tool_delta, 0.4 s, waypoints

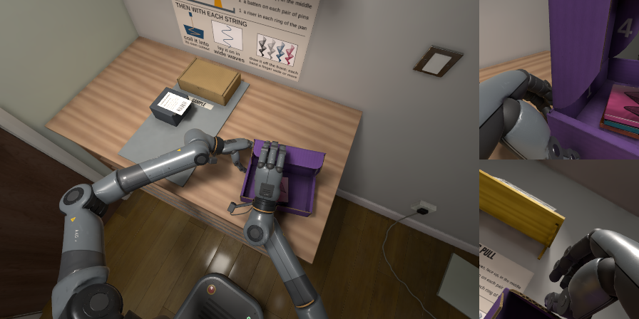R 68 549 305, 24 12 96, 3 -99 12, 14, tips 17 32 123, 25 63 124, 6 63 124, -14 63 121. L 23 742 356, 48 80 -35, -77 20 -60, 54, tips 16 -12 124, 27 -82 125, 6 -83 125, -16 -83 121. Base. Camera 1636, -3 89 45, 100 3 0

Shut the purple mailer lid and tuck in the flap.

R499493498529500500512t499491501i500503500m500502500r500502500 L500500500500500500501t500500500i500500500m500500500r500500500 B500500500
